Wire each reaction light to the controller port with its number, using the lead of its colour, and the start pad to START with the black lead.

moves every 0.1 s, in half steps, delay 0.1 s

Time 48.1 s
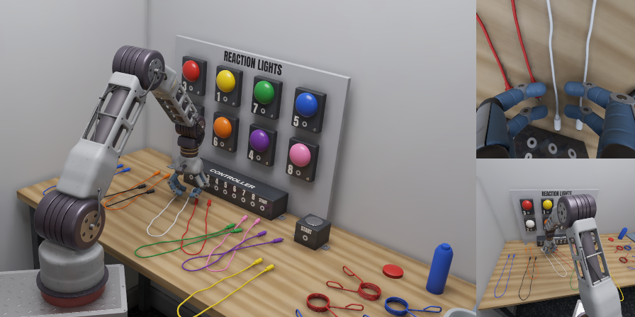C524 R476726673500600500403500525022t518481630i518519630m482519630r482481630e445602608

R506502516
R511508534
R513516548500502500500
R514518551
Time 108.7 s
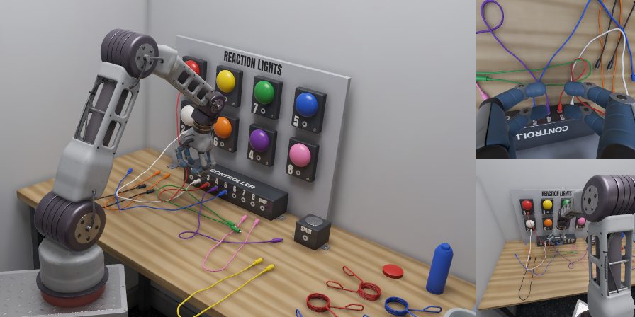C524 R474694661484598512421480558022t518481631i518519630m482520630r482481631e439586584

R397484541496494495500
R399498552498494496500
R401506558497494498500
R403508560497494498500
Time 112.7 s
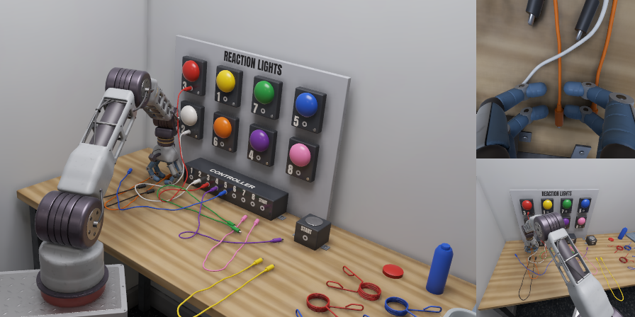C524 R452733710500600500411500546018t518483630i518517630m482517630r482483630e434623631

Rt500503500i500496500m500495500r500505500
Rt500503500i500496500m500495500r500505500
Rt500503500i500496500m500495500r500505500
Rt500503500i500496500m500501500r500499500
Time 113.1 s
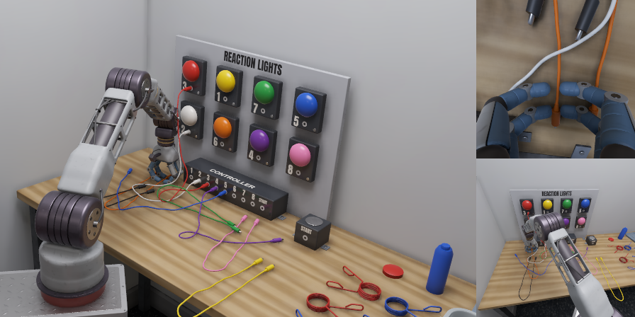C524 R452733710500600500411500546009t518487630i518512630m482513631r482487631e434623631

Rt500504500i500495500m500501500r500499500
Rt500504500
Rt500504500i500495500
Rt500504500i500495500
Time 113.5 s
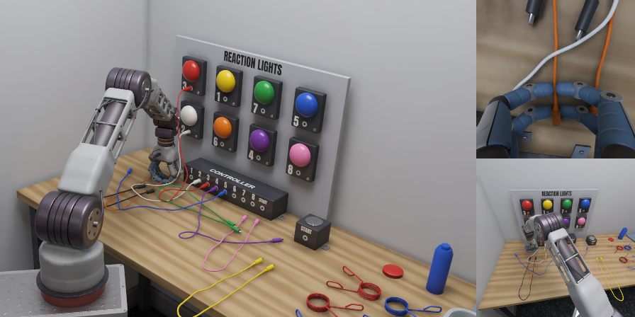C524 R452733710500600500411500546001t518491630i518508630m482514630r482487630e434623631

hold
Rt500504500i500495500
Rt500506495i500489493m500489494r500511494
Rt500514488i500477482m500477484r500523484
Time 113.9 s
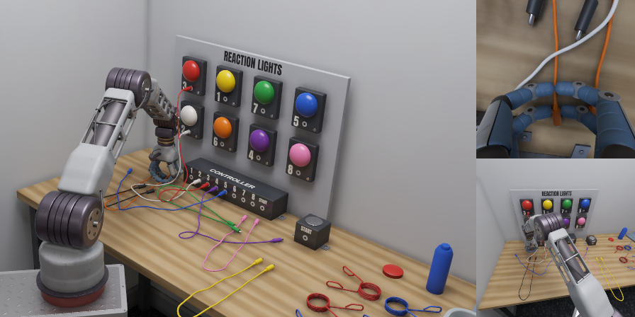C524 R452733710500600500411500546000t518492631i518507631m482513630r482487630e434623631

Rt500521481i500469470m500469474r500531474
R490494500m500471476r500529476
R472474505502500501500t501520483i500470473m500471477r500529477
R446458501t501520485i500470474
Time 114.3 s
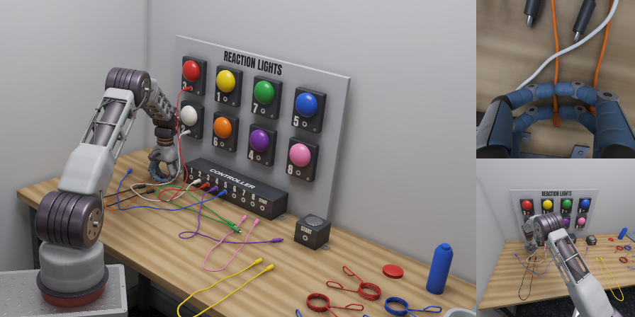C524 R450731711500600500411500546000t518493629i518506629m482511628r482489628e433622630

R420454493503502502500
R404462477502504504500
R402468459501504506500
R409472442501504506500
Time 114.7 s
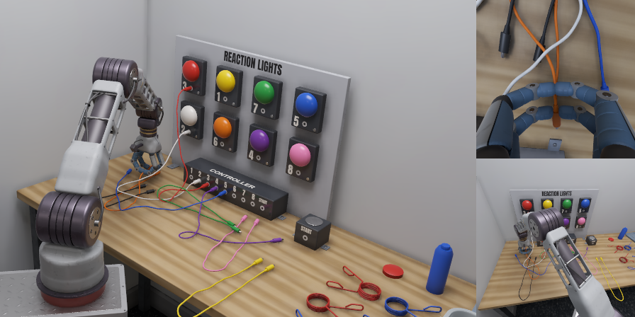C524 R431723706497600501412497548000t519495629i518505630m482511628r482489628e424612624

R415474429503504507500t500519484
R426476420503504507500
R440474410503504507500
R462470403504504505500
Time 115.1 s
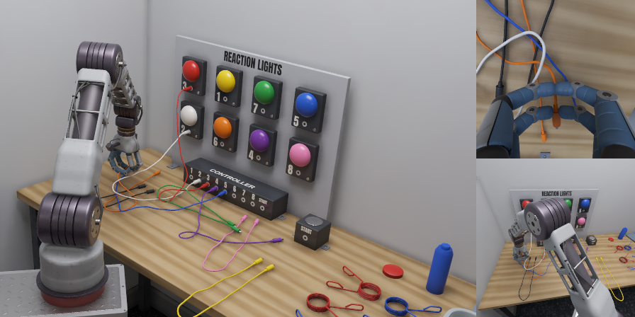C524 R416718690494600504414492550000t519495629i518505630m482511628r482489628e417599611

R490468398502506504500
R516468399501506506500
R540470404501504506500
R560474410501504506500
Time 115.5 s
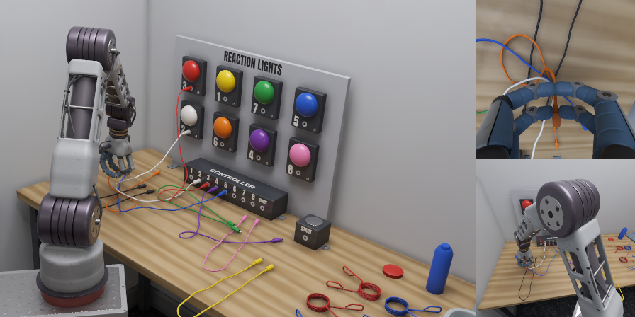C524 R418711669490599507416488553000t519495629i518505630m482511628r482489628e418587593

R574478420501504506500
R586482431502504504500
R595486439502504504500
R600490447502504504500
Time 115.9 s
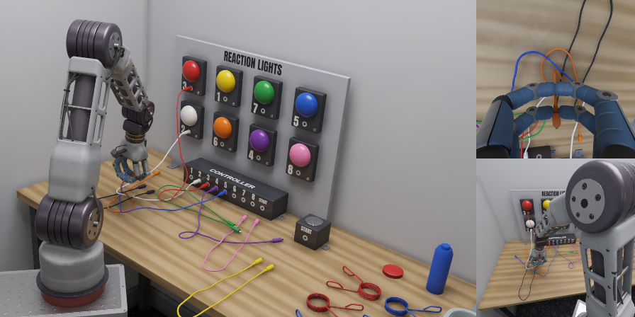C524 R435707654487599510418484555000t519495629i518505630m482511628r482489628e424582580

R604494455502504504500
R606498466502504504500
R609506476502504504500
R611514487501504503500
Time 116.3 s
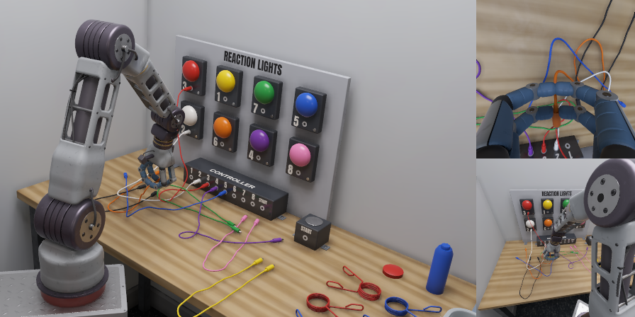C524 R457707646483598512421479557000t519495629i518505630m482511628r482489628e433582577

R612522497502504504500
R608528509503504502500
R605534517503504502500
R598538526503504502500
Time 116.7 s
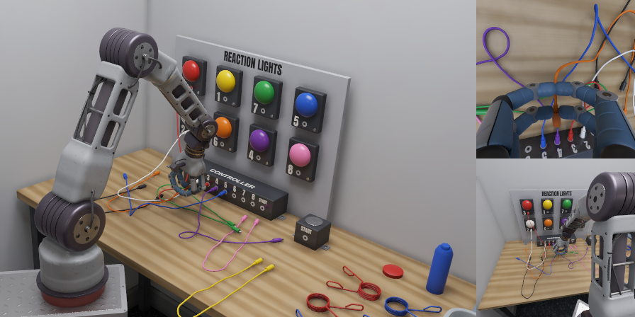C524 R479712647481597515423476559000t519495629i518505630m482511628r482489628e447588584

R592542532503504502500
R581542534502504501500
R567544537502502501500
R551540535502502501500
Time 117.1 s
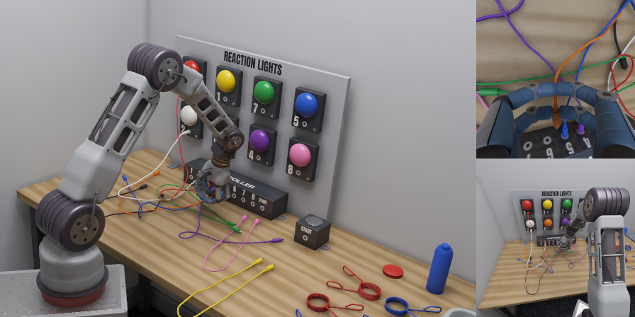C524 R497721654479596516425473560000t519495629i518505630m482511628r482489628e460599592

R539536532
R526524523
R514512512
hold
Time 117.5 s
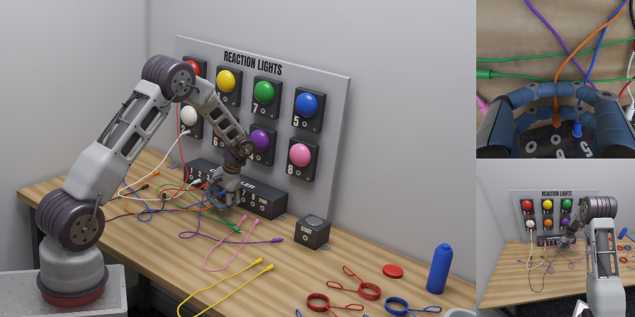C524 R503726659478596517425473561000t519495629i518505630m482511628r482489628e466605597

R500500500
hold
R502500504
R511502512500502500500
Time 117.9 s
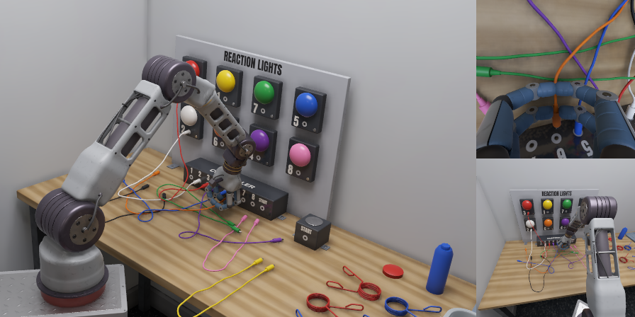C524 R503726659479596517425473561000t519495629i518505630m482511628r482489628e466605597

R516504519
R515502520500502500500
R513500516
R511500512
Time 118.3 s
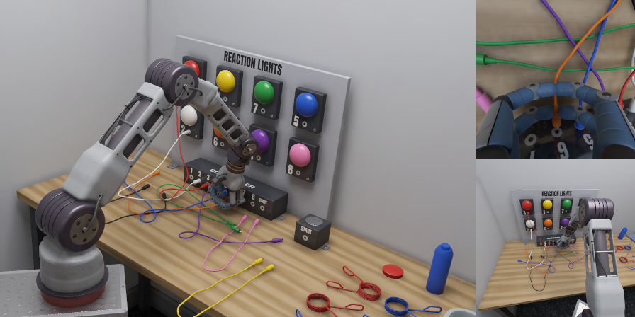C524 R506727663479596517426473562000t519495629i518505630m482511628r482489628e468608599

R511500512
R511500515
R513500516i500470473
R515498517m500471478
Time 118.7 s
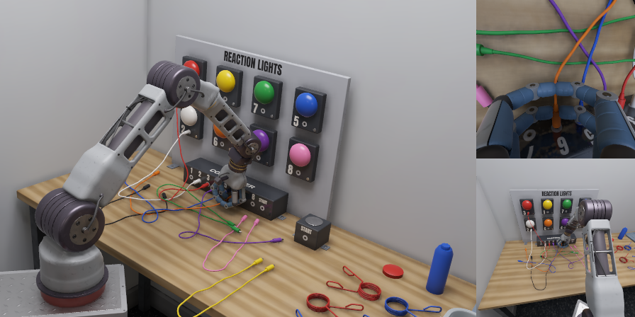C524 R507727665479596517426473562000t519495629i518505630m482511628r482489628e468609600

R516498519
R511500515
R508500510
R500500500
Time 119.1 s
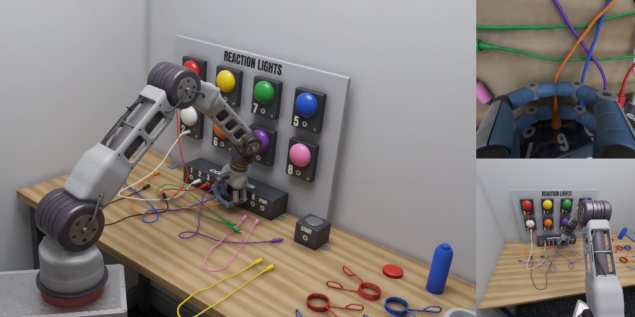C524 R508727666479596518426473562000t519495629i518505630m482511628r482489628e469610600

R496500495
hold
hold
R502500501r500529478
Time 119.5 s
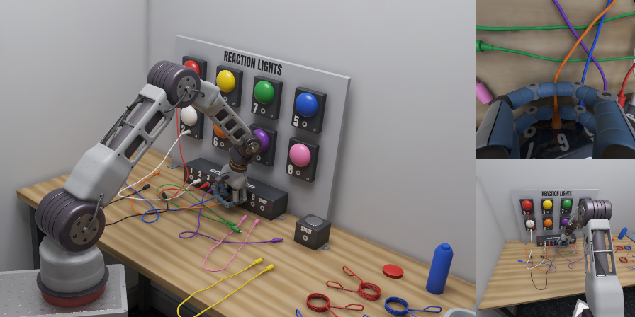C524 R508727665479596518426473562000t519495629i518505630m482511628r482489628e469609600

R505500506t500513489i500477481m500477484r500523484
Rt500499498i500495494m500492496r500508496
R502498504500502500500t500488501i500511500m500506501r500494501
R497478501501508498500t499487501i500514500m500509502r500492502
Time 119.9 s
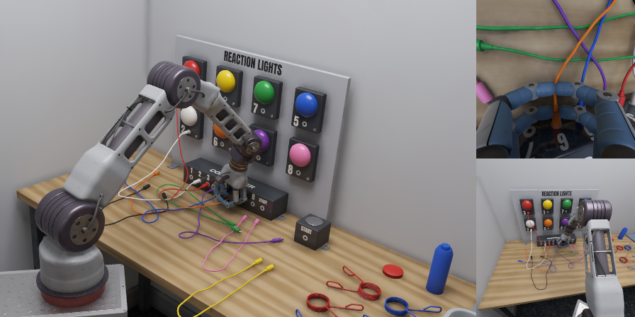C524 R508726665479596518427473562001t519490629i518507629m482512629r482488629e469609600

R492456494499516497500t499488502i500516501m500509502r500491502
R481442485497526498500t500495501i500508501m500505501
R474444477495534497500t500499500i500502500m500501500r500498500
R471450475495536497500t500501500i500499500r500501500
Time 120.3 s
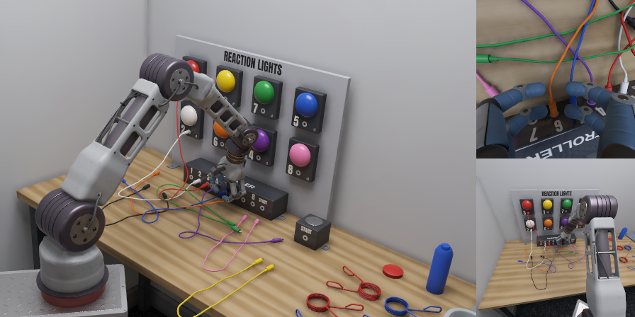C524 R505716663485597519438475574025t518480631i518520630m482520631r482480631e462601595

R472458474495536497500
R472466474494536498500t500501500
R472466474496536499500
R474466475496536499500
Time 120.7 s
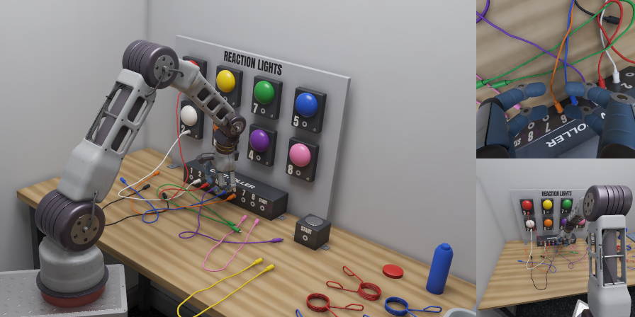C524 R499708657491598519459479589023t518481631i518519630m482519630r482481631e453593588

R475464476494536498500
R480466476494536498500
R484468477494538498500
R490470476493538500500
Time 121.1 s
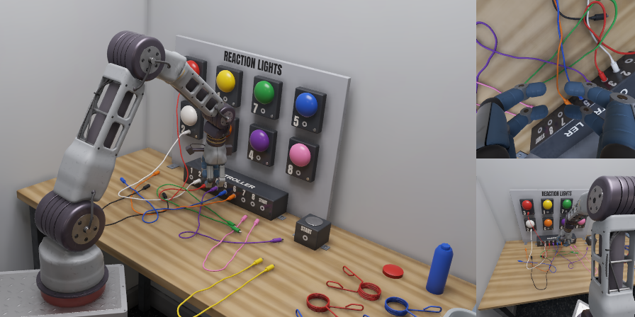C524 R495702653497598517481483597023t518481631i518519630m482519630r482481631e447588583

R496470478494536501500
R509476480494536501500
R522486481494536501500
R527504489494536501500
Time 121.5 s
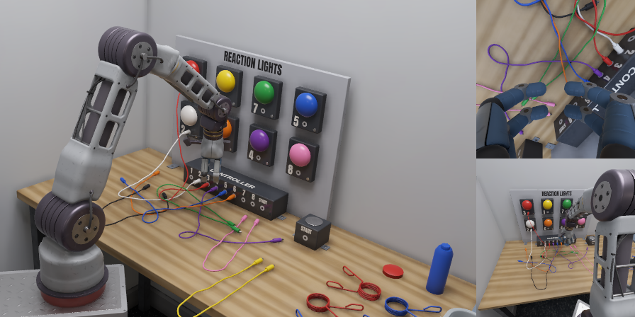C524 R496696648501599513508487599023t518481631i518519630m482519630r482481631e443585578

R525518495494536501500
R520532502494536501500
R518540502494536501500
R514546505493536503500
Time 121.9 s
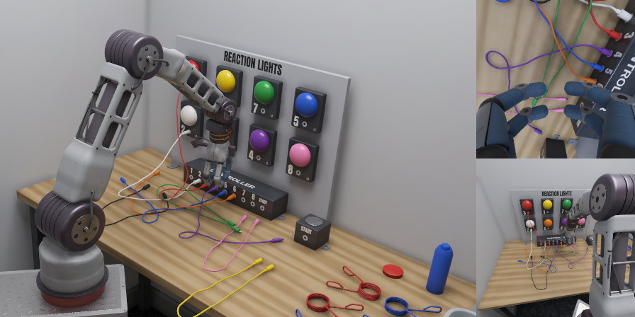C524 R501702647503600508537492593023t518481631i518519630m482519630r482481631e447588582

R513550506493536503500
R510554510496536502500
R506558509496536502500
R502564508495536504500
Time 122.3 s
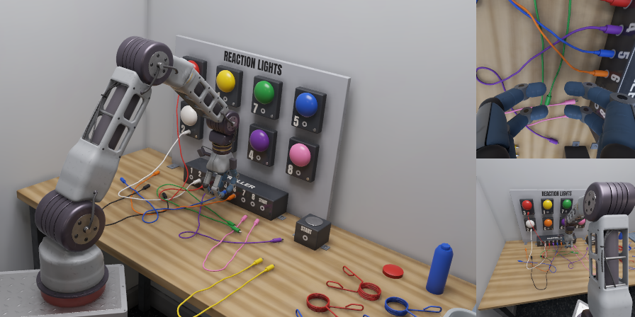C524 R503713649502600503560496580023t518481631i518519630m482519630r482481631e453593589

R497566508497534505500
R493558507498528503500
R489544505499520502500
R492524504500510500500
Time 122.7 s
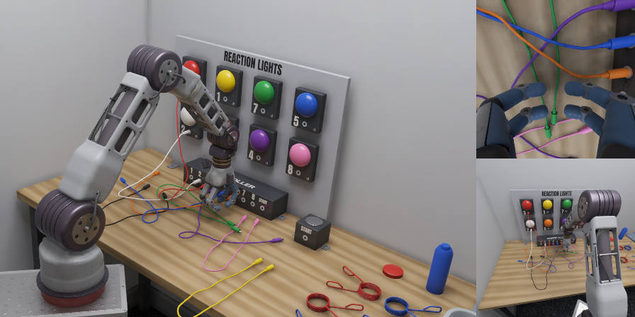C524 R502725650500600500575500566023t518481631i518519630m482519630r482481631e457599596

R497508501500504500500
hold
R500500500
R501500498
R512502486505500503500
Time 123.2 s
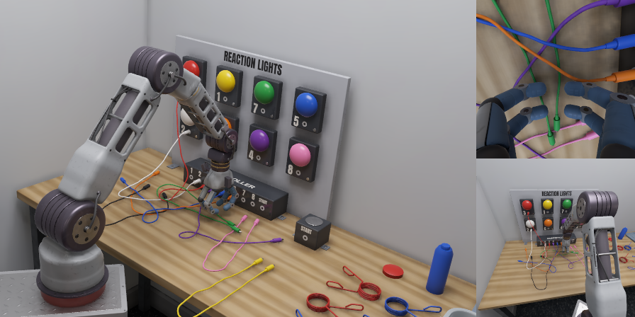C524 R502726650500600500576500565023t518481631i518519630m482519630r482481631e457599596

R524504473509502508500
R532510461514504512500
R532514461515504510500
R524520473510502507500
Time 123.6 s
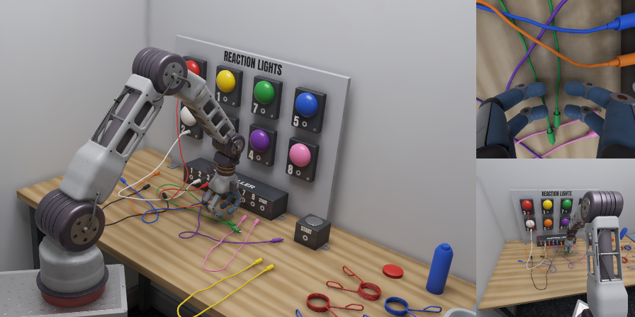C524 R506728644494600508578500563023t518481631i518519630m482519630r482481631e463599591

R511526488504500505500
R502518497
R501506498
hold
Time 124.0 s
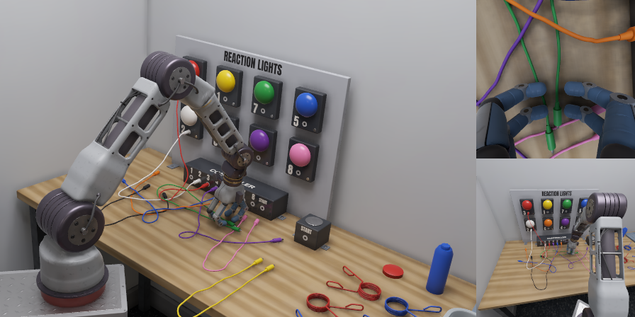C524 R508731642491599511578500563023t518481631i518519630m482519630r482481630e466601591

hold
hold
Rt500503500i500497500m500497500r500503500
Rt500505500i500496500m500495500r500505500
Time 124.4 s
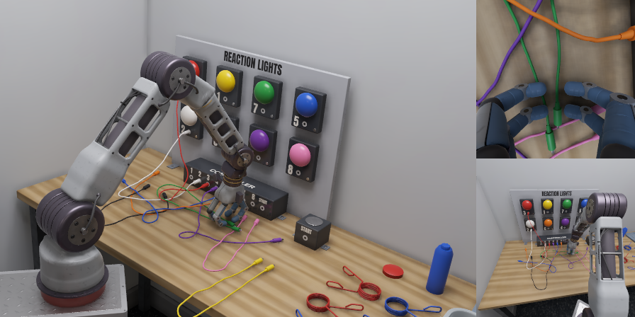C524 R508731642491599511578500563022t518481631i518519630m482519630r482481630e466601591

Ri500496500
Rt500503500i500496500m500495500r500505500
Rt500503500i500496500
Rt500500499i500497499m500497499r500503499
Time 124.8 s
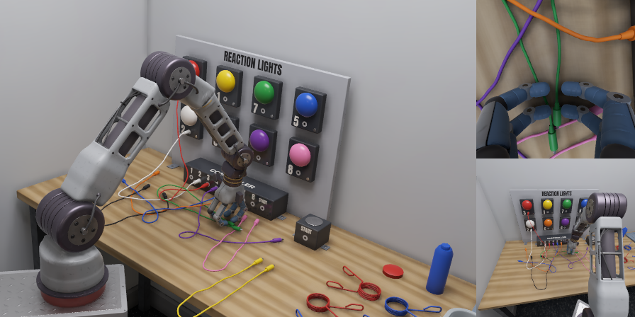C524 R508731642491599511578500563013t518486631i518515630m482515630r482486630e466601591

Rt500507495i500488493m500487493r500512493
Rt500513491i500480487m500479486r500521486
Ri500482488m500479486r500521486
Rt500496504i500507505m500500501r500500501
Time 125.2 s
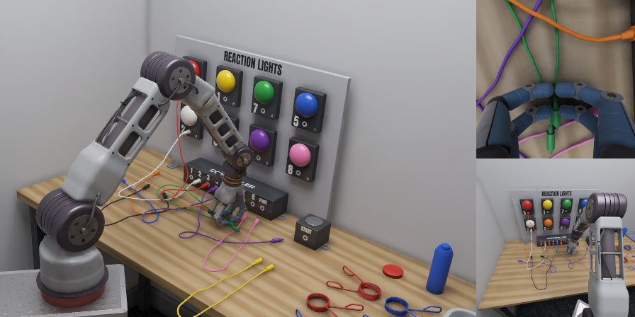C524 R508731642491599511578500563000t518493626i518505625m482512630r482488630e466601591

R497500505i500507505
R490500518500498500500i500507505
R489500526500496500500r500500501
R492502529500494500500
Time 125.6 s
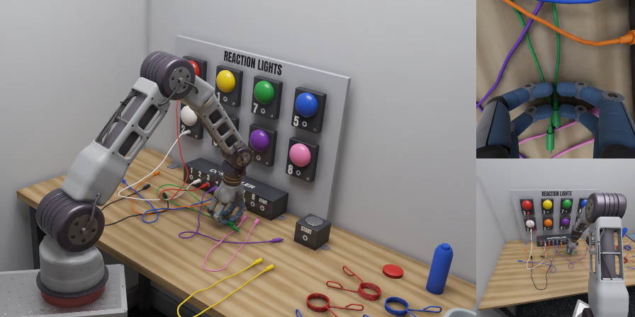C524 R507731644491599510577500564006t518489630i518511630m482512631r482488631e465602593

R497502522
hold
hold
hold
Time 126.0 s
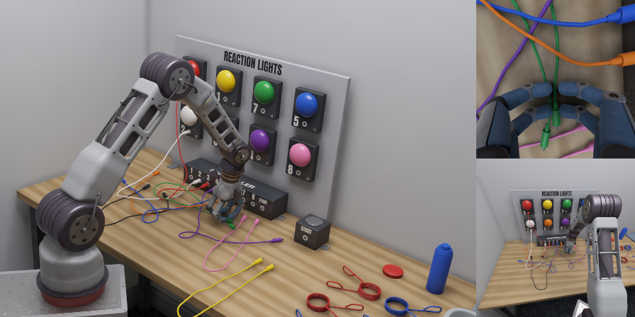C524 R507731648491599510576500565007t518488630i518512631m482512631r482488631e465602594

Rr500501500
Rt500496500i500503500m500503500r500497500
Rt500493500i500507500m500507500r500493500
R499500502i500507500m500509500r500491500
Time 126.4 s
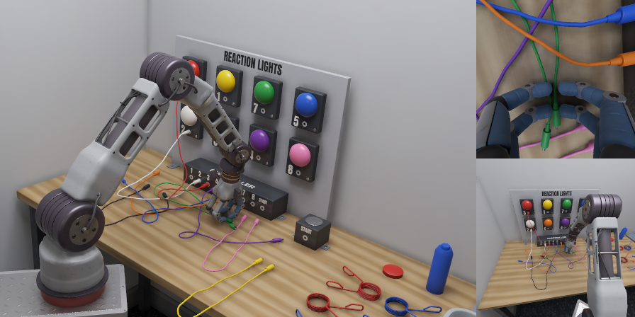C524 R507731648491599510576500565011t518486630i518513631m482514631r482487631e465602594

Rt500496500m500505500r500492500
R500500500r500494500
Rm500499500
R500502500498500496500r500500501
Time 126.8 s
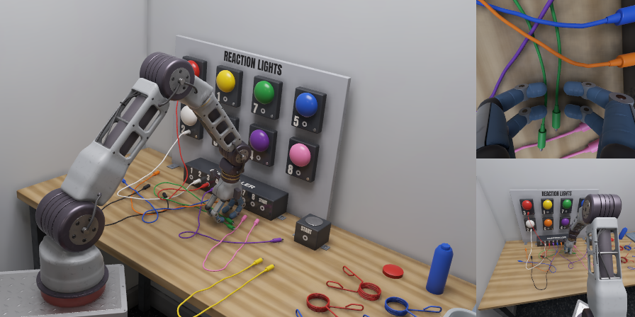C524 R506731648491599510576500565022t518481630i518519631m482520631r482478630e465602594

R500502500491500492500r500501501
R500506500486500488500r500502501
R500512500486500488500
R501514498490500490500r500502501
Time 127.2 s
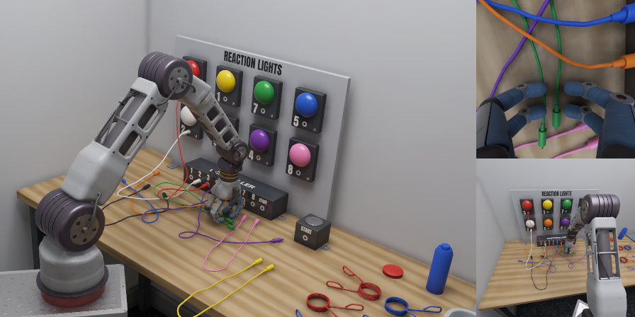C524 R507732647497600503576500565022t518481630i518519631m482519631r482479630e463603597

hold
Rr500502502
Rt500499502
hold
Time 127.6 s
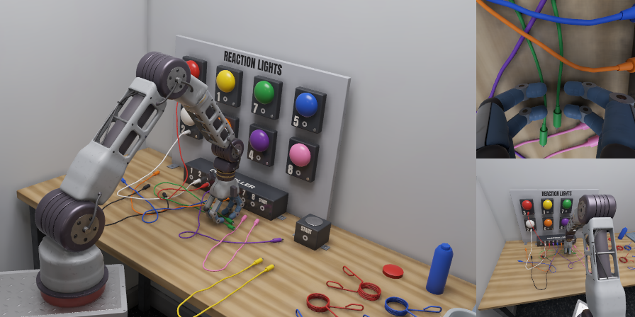C524 R506733647500600500576500565022t518481629i518519631m482519631r482480629e462603598

Ri500499500r500500502
R506506499503498502500t500502501i500496500m500496500r500499501
R507500497507498505500t500504501i500495500m500495500
R505498496510500507500i500495500m500495500
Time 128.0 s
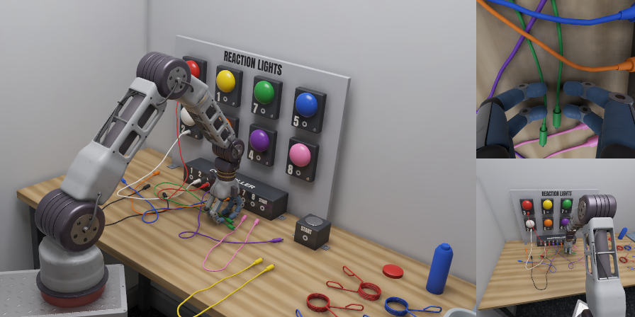C524 R507732647498600501576500565017t518483630i518516631m482516631r482480630e463603597

R502498497512500508500t500503500i500495500m500495500
R501500498508500506500t500503500i500495500m500495500
Rt500503500i500495500m500495500
Rt500503500i500495500m500495500
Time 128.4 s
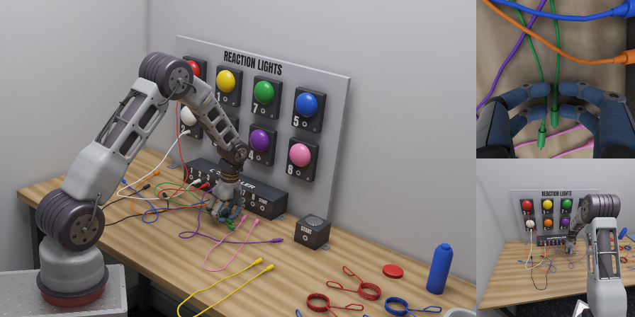C524 R507732647495600507576500565007t518487631i518510631m482511631r482480630e464602595

Rt500503500i500495500m500495500
Rt500504500i500495500m500495500
Ri500495500m500495500
R500502500498500499500t500504500i500495500m500499500
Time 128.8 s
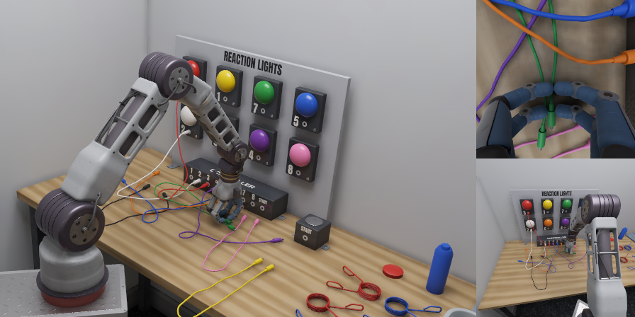C524 R507732647495600507576500565000t518491631i518506631m482506631r482480630e464602595

R500506500495500497500t500504500i500495499
R500510500492500494500t500505499
R500510500491500492500t500505499m500500499
R500512500493500493500t500500499i500497498m500498499
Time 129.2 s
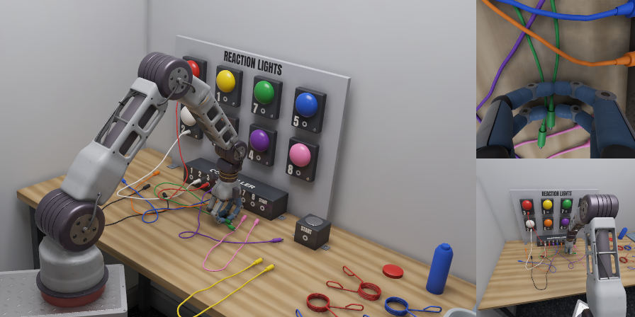C524 R507732647498600502576500565000t518493631i518504632m482506631r482480629e463603597

Rt500502498i500494496m500495497r500502500
Rt500504497i500491494m500492495r500506498
Rt500506498i500490494m500491495r500508498
Rt500506498
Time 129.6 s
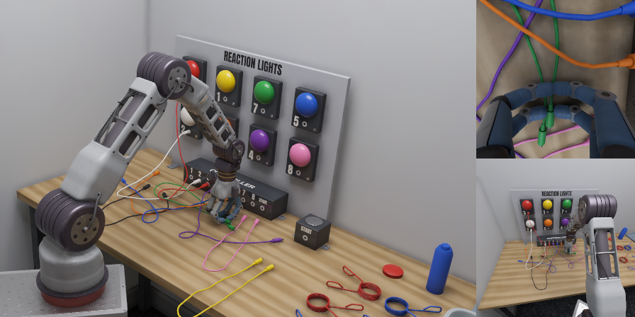C524 R507733647500600501576500565000t518492630i518504631m482504630r482480629e463603597

Rt500511493i500481487m500484489r500516493
Rt500518487i500473476m500476479r500526484
R500504500498494499500t500520484i500469470m500472473r500530479
R499496497499486497500
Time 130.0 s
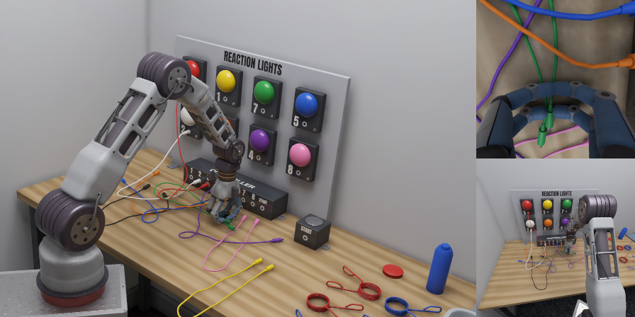C524 R507733647500600500575500566000t518494629i518504631m482503629r482481629e462603597

R498488496502476497500m500472474
R498478496505468496500t501520484
R497474498505464496500
R497474498505464496500i500470471
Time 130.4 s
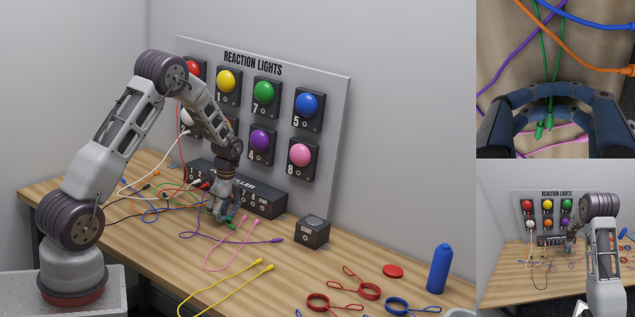C524 R507729646502600503559496581000t519494629i518503630m482503629r482481629e460600594

R497478498505464496500
R498480499505464496500
R499482502504464498500
R499484502504464498500
